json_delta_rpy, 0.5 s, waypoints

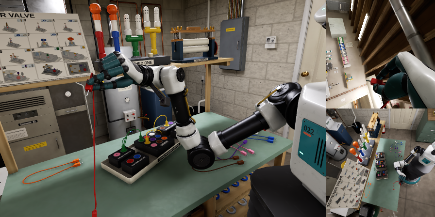R 587 -79 470, 87 44 -20, -18 68 71, 2, tips 15 33 125, 16 56 126, 6 45 63, -10 43 56, -22 42 51. Base. Camera 432 362 547, -1 -95 -32, -100 3 -6

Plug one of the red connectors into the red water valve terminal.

{"arm": {"position": {"x": -2.2, "y": -2.7, "z": 0.8}, "grip": 0.00, "thumb": {"thumb_x": 1.5, "thumb_y": 17.5, "thumb_z": -6.0}, "index": {"index_x": 3.0, "index_y": -17.4, "index_z": -6.8}, "middle": {"middle_x": -0.1, "middle_y": -0.6, "middle_z": 0.5}, "ring": {"ring_x": -0.2, "ring_y": 0.1, "ring_z": -0.4}, "little": {"little_x": 0.3, "little_y": 0.0, "little_z": 0.2}}, "base": {"forward": 6.2, "left": 4.5, "turn_left": 0.2}}
